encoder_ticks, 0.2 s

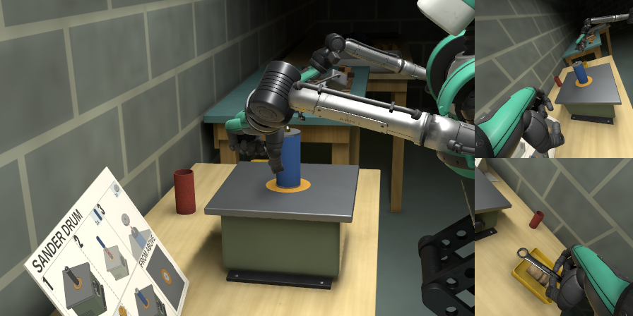R joints 10 73 18 110 79 -74 0, 493 -413 229, 0 0 -100, 97 25 0, 1, tips 18 34 106, 18 58 108, 6 43 68, -10 41 61, -21 38 54. L joints 71 96 -48 104 142 -70 -45, 433 334 324, 0 -34 -94, -57 77 -28, 14, tips 18 -27 107, 17 -67 108, 6 -44 74, -10 -40 66, -21 -39 60. Torso joints 193. Base. Camera 237 1272 633, 24 -92 -30, -97 -24 -4
2163,2881,2254,3296,2944,1201,2048,1,18,34,106,18,58,108,6,43,68,-10,41,61,-21,38,54,2858,3144,1502,3233,3659,1248,1531,14,18,-27,107,17,-67,108,6,-44,74,-10,-40,66,-21,-39,60,193,0,0,2048

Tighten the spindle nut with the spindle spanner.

2190,2886,2196,3278,2942,1216,2047,0,18,37,105,19,55,106,6,43,69,-10,41,61,-20,38,54,2794,3122,1542,3216,3645,1251,1530,14,18,-27,107,17,-67,107,6,-44,74,-10,-40,66,-21,-38,59,216,0,0,2048
